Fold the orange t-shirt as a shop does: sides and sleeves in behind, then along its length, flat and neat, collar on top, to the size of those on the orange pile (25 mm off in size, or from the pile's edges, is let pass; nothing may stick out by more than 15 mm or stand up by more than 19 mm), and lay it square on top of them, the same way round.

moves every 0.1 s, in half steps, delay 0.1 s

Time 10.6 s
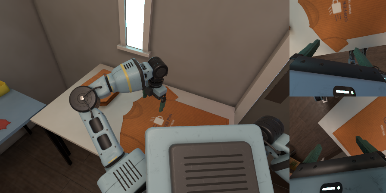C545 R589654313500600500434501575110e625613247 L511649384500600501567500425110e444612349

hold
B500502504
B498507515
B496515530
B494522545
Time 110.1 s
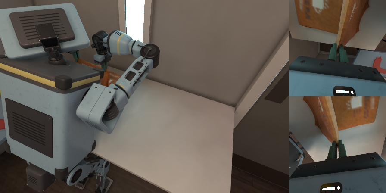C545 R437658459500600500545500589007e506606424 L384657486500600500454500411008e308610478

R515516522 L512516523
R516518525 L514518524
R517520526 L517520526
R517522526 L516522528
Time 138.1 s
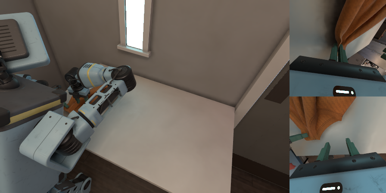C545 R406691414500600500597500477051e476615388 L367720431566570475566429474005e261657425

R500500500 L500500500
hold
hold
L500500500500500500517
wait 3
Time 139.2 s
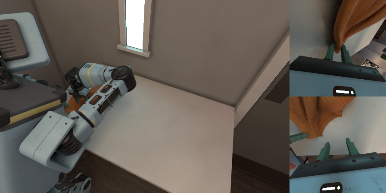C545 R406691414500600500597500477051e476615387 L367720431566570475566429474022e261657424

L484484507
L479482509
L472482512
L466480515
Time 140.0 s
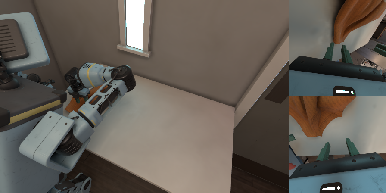C545 R406691414500600500597500477051e476616388 L356711437567569475565428475029e253650419

R473510510500504500500 L476478530497498494503
R467514513500504500500 L479480534497498494500
R462516515500504500500 L481480538497498494503
R456516516500506500500 L483482541497498494500
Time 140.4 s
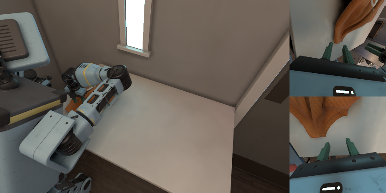C545 R399694417500600500597500474051e470617391 L350706443571565474561424477035e250647417

R453516517500506500500 L486482545498498492500
R453518517501506503500 L489484544497498494500
R455518518 L491484543497498494504
R455518518500504500500 L496486539498498495500e511498513
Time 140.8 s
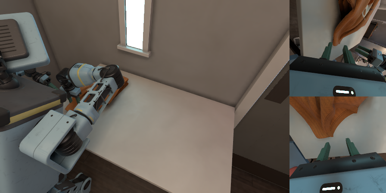C545 R389697420499600500595500470051e461621396 L347703453575561474558421480039e251647417

R455518518500506500500 L498490536498498495500
R456516516500506500500 L497492530
R456516516500506500500 L498494524499500497500
R459516516 L500494516
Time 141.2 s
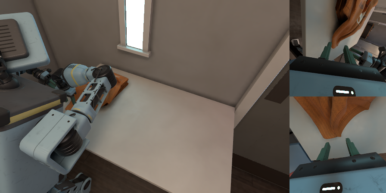C545 R379701424500600499594500466051e451624400 L346700460577558474555419481039e253648420

R465514512502504501500
R473510510
R479508509500502500500
R487506506500502500500
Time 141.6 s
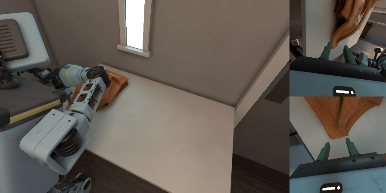C545 R372704427500600500593500464051e443627401 L346700461577558474554418481039e254648421

R495502502
hold
hold
hold
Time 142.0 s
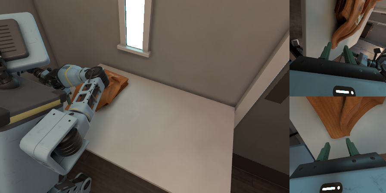C545 R371704427500600500593500463051e441628402 L346700461577558474555418481039e254648421

R499500502500494500500 L500500504498498499500
R500500504500488500500 L499502506
R498500503500484500500 L500502509499498497500
R498502503500482500500 L500502512500498496500
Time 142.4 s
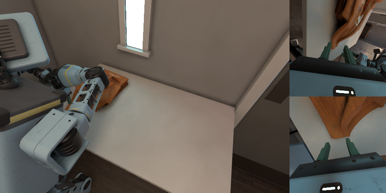C545 R371704428500600500595500469051e441628402 L346700462578557474554418482039e254649421

R500502504500478500500 L498504515498498495500
R499502506500474500500 L498504515498498495500
R499504506500472500500 L500504516498498495500
R497506505502470501500 L499504518498498495500
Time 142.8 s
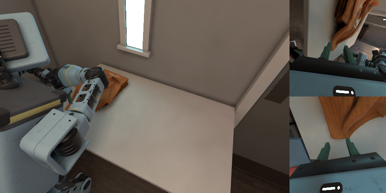C545 R371705429500600500599500486051e441629402 L346701465581554475551416484039e255650421

R498506508502466501500 L496506519498498495500
R498506508500462500500 L499504518497498494500
R498508508501460498500 L500504516497498494500
R498510508501460498500 L497504517498496495500
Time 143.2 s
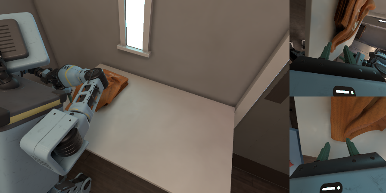C545 R370706430500600500599500513051e440630402 L346702469583549475547413486039e257652423

R497510510500462500500 L498504515500496496500
R497510510500462500500 L499504513500498496500
R498512508500462500500e493502501 L499504511
R498512508500462500500 L498502508499500497500
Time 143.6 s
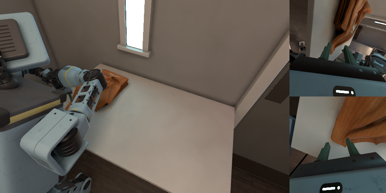C545 R370708432500600500591500542051e438632402 L345703472585546476545411488039e258654423

R498512508502462501500 L500500504
R496514507500462500500
R497514510500462500500
R498514508500460500500
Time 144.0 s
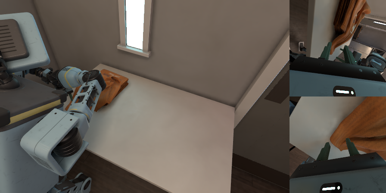C545 R369711434500600500575500566051e436634402 L345703473586545476544411488039e259655424

R500514509500460500500
R498516508500462500500
R498516508502466501500
R496516507502468501500
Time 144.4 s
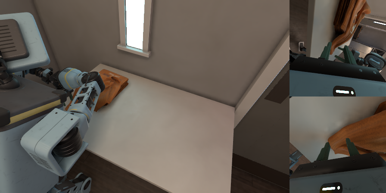C545 R369715436500600500553500585051e435636402 L345703473586545476544411488039e259655424

R497516505500470500500
R497516505500472500500
R499516506500476500500
R500514504500480500500
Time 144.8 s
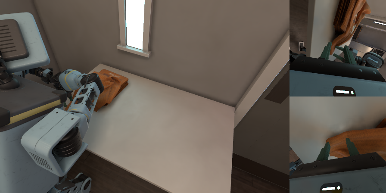C545 R368718437500600500532500595051e433639402 L345703473586545476544411488039e259655424

R500514504500484500500
R500512504500488500500
R499510502
R500508500500498500500
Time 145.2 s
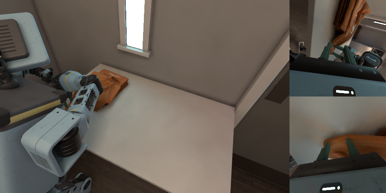C545 R368721438500600500522500598051e432641402 L345703473586545476544411488039e259655424

R500508500
R500508500502500501497
R498504499502500501509
R500500500500500500500
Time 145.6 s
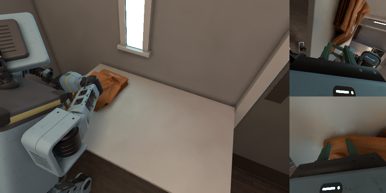C545 R368723438500600500521500598048e432642402 L345703473586545476544411488039e259655424

R500500500
hold
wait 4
R500504500
R500506500
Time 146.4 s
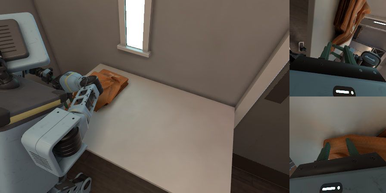C545 R368723438500600500521500598050e432642402 L345703473586545476544411488039e259655424

R500506500
R500506500
R500508500
R500506500
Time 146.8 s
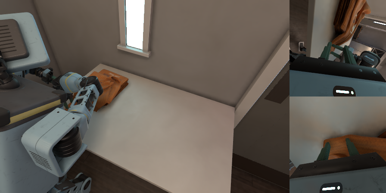C545 R368724438500600500521500598050e431643402 L345703473586545476544411488039e259655424

R500506500
R500506500
R500506500
hold
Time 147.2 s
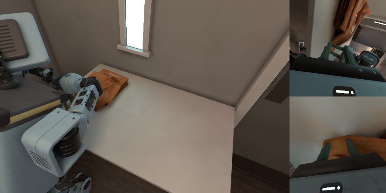C545 R368725438499600500521500598050e431644402 L345703473586545476544411488039e259655424

hold
R500506500500500500492
hold
hold
R503506499
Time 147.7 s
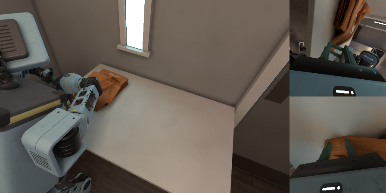C545 R368725438499600500521500598042e431644401 L345703473586545476544411488039e259655424

R503506499501500498494
hold
hold
hold
R502506501500500500493
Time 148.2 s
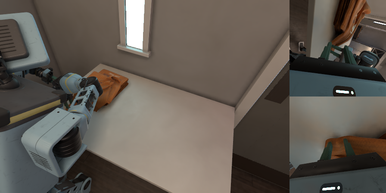C545 R368725438500600500521500598037e431644401 L345703473586545476544411488039e259655424

hold
hold
hold
R502508501500500500494
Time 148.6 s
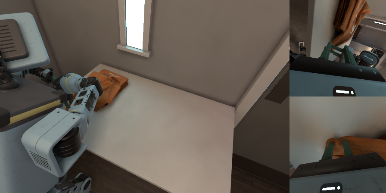C545 R368725438499600500521500598030e431644401 L345703473586545476544411488039e259655424

hold
R502506501
R502506501499500497500
R502506501499500497493
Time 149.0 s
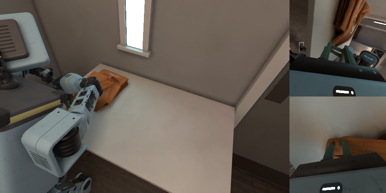C545 R368725438499600500521500598025e431644401 L345703473586545476544411488039e259655424

hold
hold
hold
R501508498500500500493
hold
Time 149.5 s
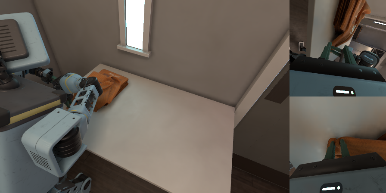C545 R368725438500600500521500598013e431644401 L345703473586545476544411488039e259655424

R503506499
hold
R500506500500500500496
hold
hold
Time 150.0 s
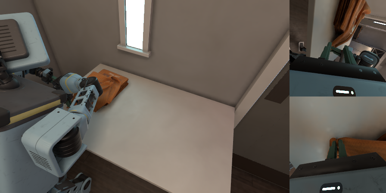C545 R368725438499600500521500598008e431644401 L345703473586545476544411488039e259655424

R501508498
hold
R503506499
hold
hold
hold
hold
hold
hold
hold
hold
R501508498
hold
hold
R501506498
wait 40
R502494501
R503486502
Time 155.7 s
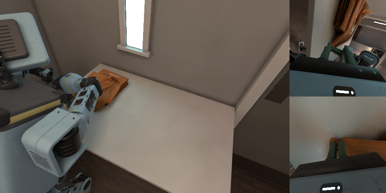C545 R368725438499600500521500598008e431644401 L345703473586545476544411488039e259655424

R505478503501498498495
R507470504
R509464505
R511460504
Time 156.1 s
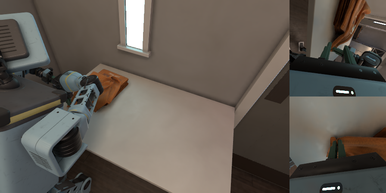C545 R369720439500600501521499598005e432641402 L345703473586545476544411488039e259655424

R512454507498498499500
R514450508498496499500
R517448510500494500500
R523444513500492500500
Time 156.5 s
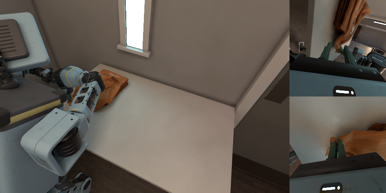C545 R371711440501600500519500598005e435635402 L345703473586545476544411488039e259655424

R527444513498490499500
R531442515500490500500
R532444516500490500500
R535444520500490500500
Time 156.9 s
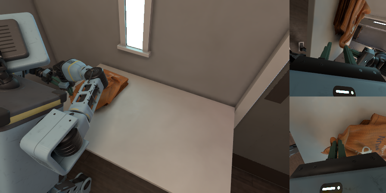C545 R377698443500600500513500599005e441628402 L345703473586545476544411488039e259655424

R537444521500490500500
R539446520500490500500
R539448520500490500500
R539448520500490500500
